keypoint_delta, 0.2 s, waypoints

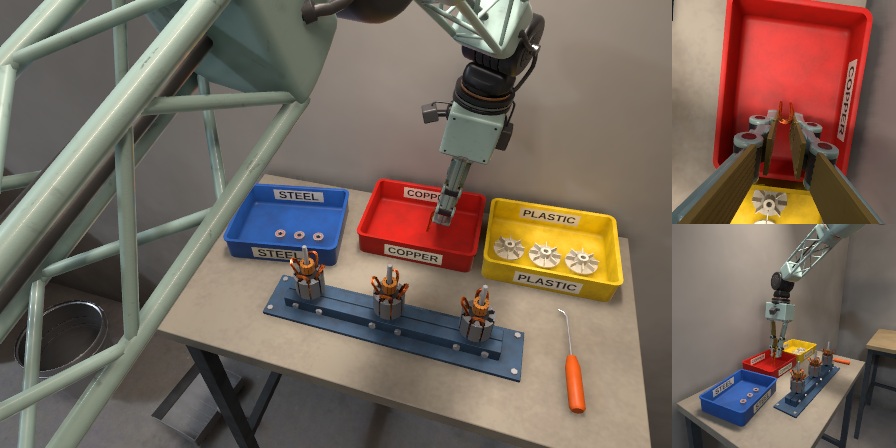R 170 625 671, -14 99 3, 33 2 94, 17. Base. Camera 701, -4 69 72, 100 6 0

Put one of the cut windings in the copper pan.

R499508498507501520496500489 B500500500
